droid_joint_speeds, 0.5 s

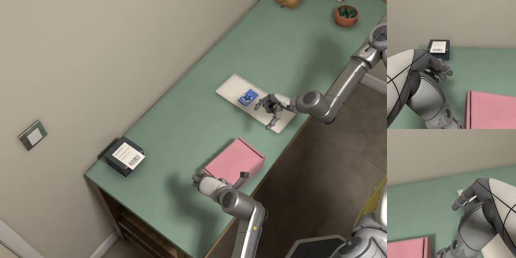R joints 73 67 -98 135 15 -69 153, 601 -155 201, 31 48 -82, 84 -54 0, 53, tips 11 3 134, 16 99 136, 7 47 80, -11 44 71. L joints 30 58 -42 135 27 -68 102, 586 174 202, 17 -55 -82, -96 -29 0, 99, tips 9 7 134, 25 -109 135, 7 -109 135, -11 -109 131. Torso joints 753. Base. Camera 228 713 1500, 35 -43 -83, -79 -61 -3

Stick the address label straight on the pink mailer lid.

[0.00, -0.01, 0.00, 0.00, 0.01, -0.02, 0.01, 0.49, 0.000, 0.000, 0.000, 0.000, 0.000, 0.000, 0.000, 0.000, 0.000, 0.000, 0.000, 0.000, 0.00, 0.00, 0.00, 0.00, 0.00, 0.00, 0.00, 0.28, -0.001, 0.006, -0.002, -0.016, -0.008, -0.001, -0.001, 0.120, -0.083, -0.001, 0.120, -0.069, 0.000, 0.000, 0.000, 0.000]
